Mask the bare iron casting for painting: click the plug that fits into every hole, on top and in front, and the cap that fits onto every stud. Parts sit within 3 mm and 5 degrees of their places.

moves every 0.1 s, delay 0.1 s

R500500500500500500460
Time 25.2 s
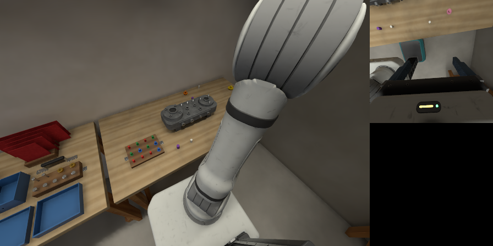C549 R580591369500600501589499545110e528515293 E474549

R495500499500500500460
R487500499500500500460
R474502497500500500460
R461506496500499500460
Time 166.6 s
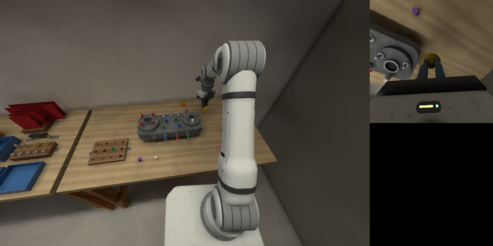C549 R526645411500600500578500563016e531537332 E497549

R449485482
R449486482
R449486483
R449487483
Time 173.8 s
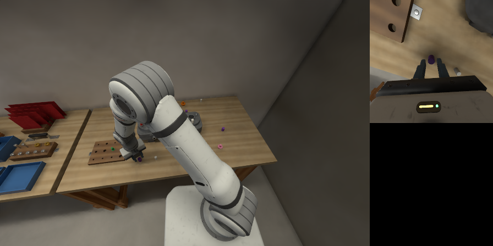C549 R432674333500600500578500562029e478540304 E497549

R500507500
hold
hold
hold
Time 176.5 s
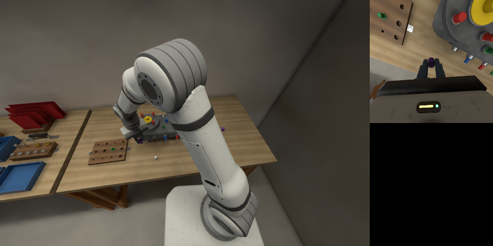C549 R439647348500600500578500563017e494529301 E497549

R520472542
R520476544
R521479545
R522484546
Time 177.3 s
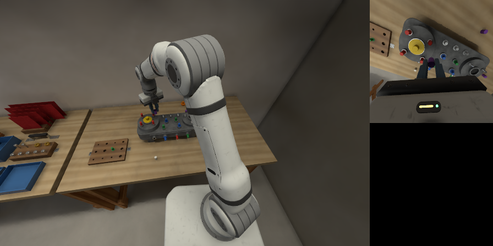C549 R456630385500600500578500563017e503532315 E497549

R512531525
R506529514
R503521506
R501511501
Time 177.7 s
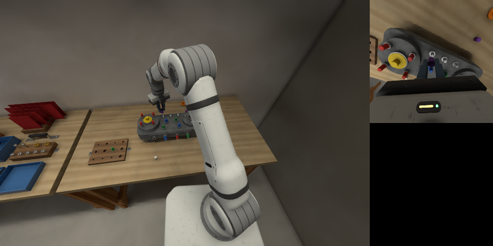C549 R461642396500600499578500563017e502539325 E497549

hold
R500501500
hold
hold
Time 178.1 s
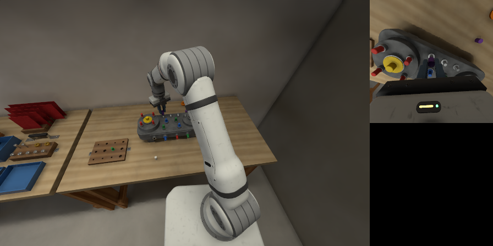C549 R462645397500600500578500563017e501540326 E497549

R500498500498500499500
R500498500496500497500
R499500500495500496500
R499501500495500496500
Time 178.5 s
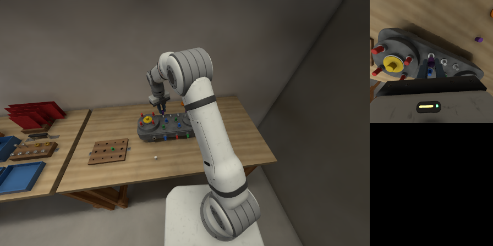C549 R462644397503600496578500563017e501541327 E497549

R500501500
hold
hold
hold
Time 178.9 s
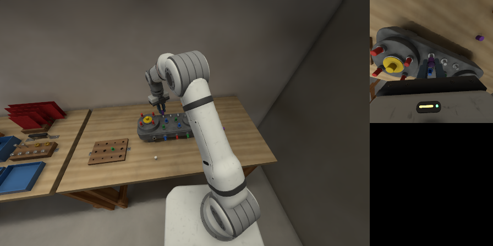C549 R461645397506600493578500563017e499544329 E497549

R500504500
R500507501
R500508501
R500508500
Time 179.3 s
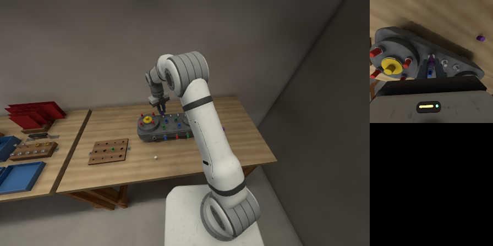C549 R461647397506600493578500563017e499544330 E497549

R500508499
R500509499
hold
R501504499
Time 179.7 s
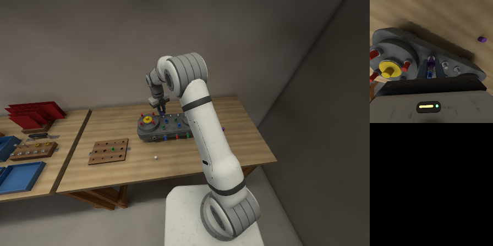C549 R461649398506600493578500563017e498545331 E497549

hold
hold
R500503500500500500491
R500505500500500500491
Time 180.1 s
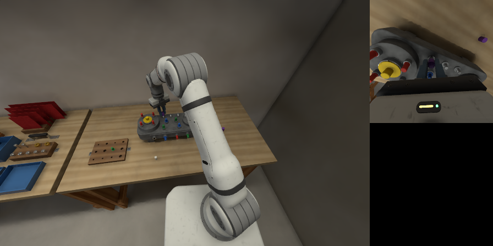C549 R461649398506600493578500563018e498545331 E497549

R500507500500500500491
R500509500
R500512500
R500515500
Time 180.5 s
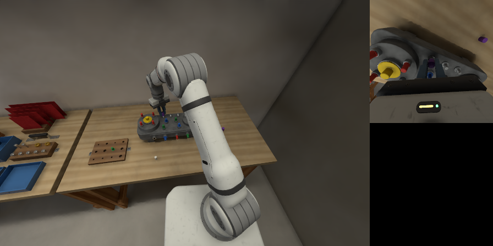C549 R461650398505600494578500563017e498546332 E497549

R500518500
R500520500
R500520500
R500519500
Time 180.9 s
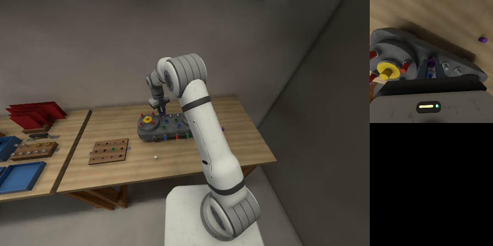C549 R461650399505600494578500563017e497546333 E497549

R500512500
R500505500
R500503500
hold
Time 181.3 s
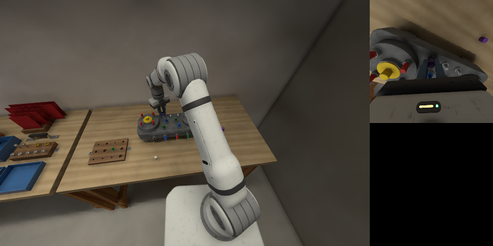C549 R461650398505600494578500563017e498545331 E497549

hold
R500497500
R500491500
R500486500
R500481500
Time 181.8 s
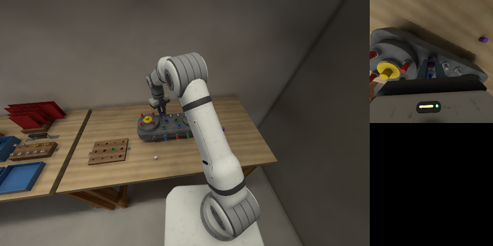C549 R462650397505600493578500563017e499545330 E497549

R500480500
hold
hold
hold
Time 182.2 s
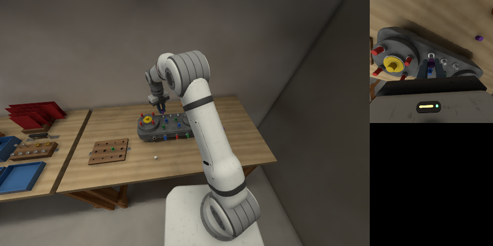C549 R461644398505600494578500563017e499543330 E497549

hold
hold
R500501499
hold
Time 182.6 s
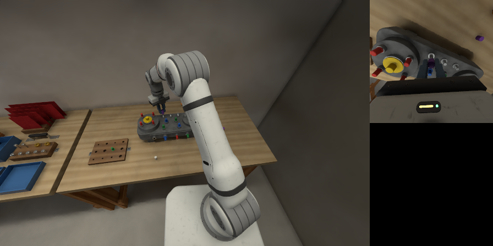C549 R461645397506600493578500563017e499544330 E497549

hold
hold
hold
R501500500500500500509
hold
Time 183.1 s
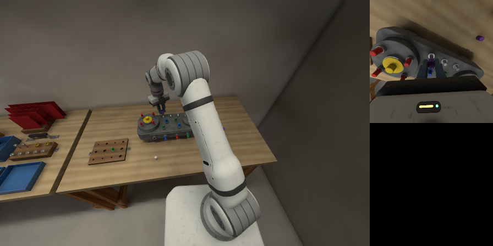C549 R461645397506600493578500563017e499544329 E497549

hold
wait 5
R499499500
hold
hold
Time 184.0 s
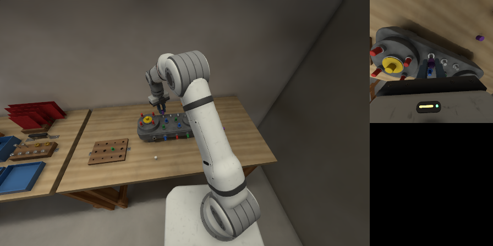C549 R462645397506600493578500563018e499544329 E497549

R500500500
hold
R500500500500501500500
R500499500500503500500
R500497500501506500500
R501496500502512501500
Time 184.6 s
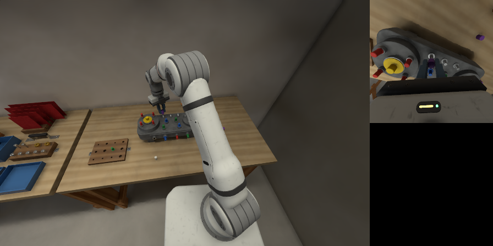C549 R461645397505600493580500560018e499544329 E497549

R501497500502516501500
R501499501503518501500
R500503501503519501500
R500505500503519501500
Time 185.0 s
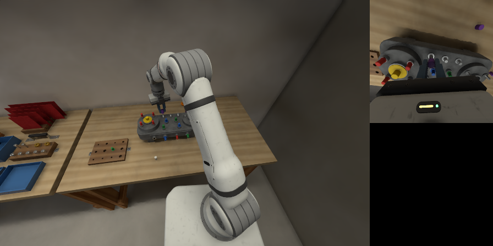C549 R462644398503600496592499540018e500542328 E497549

R500506500503518501500
R500505501503514501500
R500504500502509501500
hold
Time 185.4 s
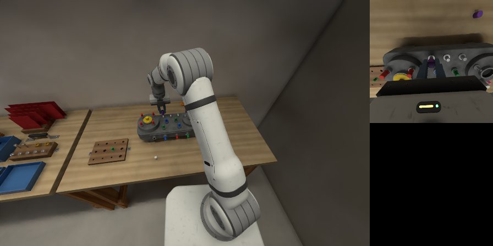C549 R462647398500600499599500517018e501541328 E497549

R500500500500501500500
hold
hold
R500503500
R500506500
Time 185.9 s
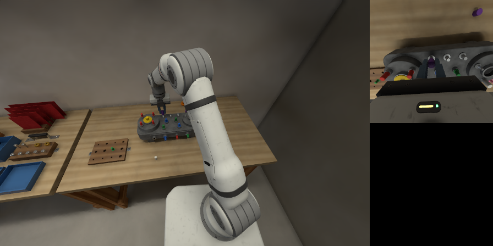C549 R462647398500600500599500515018e501541328 E497549

R500508499
R501507499
R501508499
R500507500
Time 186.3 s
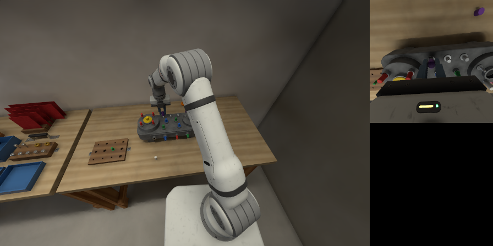C549 R462649398500600500599500515018e500542329 E497549

R500507500
hold
hold
hold
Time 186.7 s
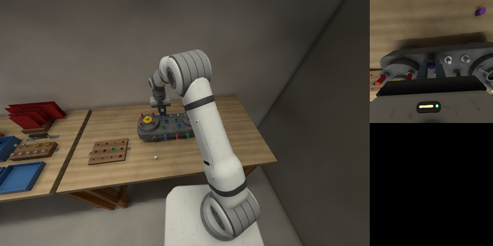C549 R462651398500600500599500515018e500543329 E497549

R500497499
R500491499
R500486500
R500484500
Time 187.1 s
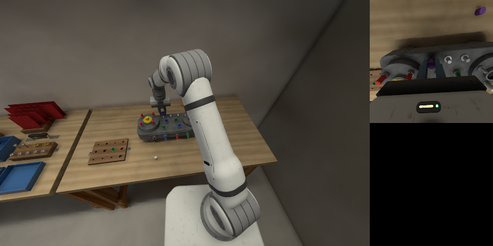C549 R462649398500600500599500515018e501542328 E497549

R500491500
hold
hold
R500507500
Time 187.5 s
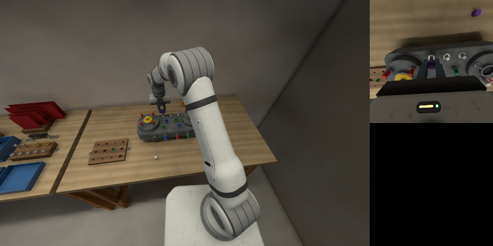C549 R462645398500600500599500515018e501541327 E497549

R500513501
R500513501
R501509500
R501507499
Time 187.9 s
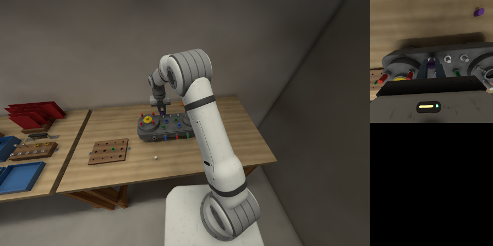C549 R462649398500600500599500515018e500542328 E497549

R500508499
R500506500
hold
hold
